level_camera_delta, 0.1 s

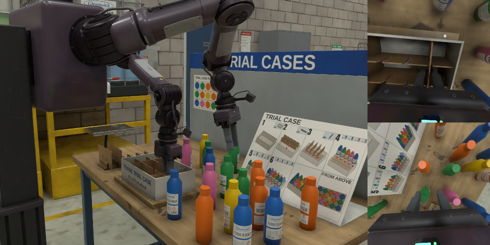R 163 273 1033, 18 98 -9, -46 0 -89, 42. L -53 401 1082, 0 100 0, 56 0 -83, 18. Base. Camera 1290, 0 19 98, 100 -1 0

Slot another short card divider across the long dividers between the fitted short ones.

R500500500500500500500 L500500500 B500500500
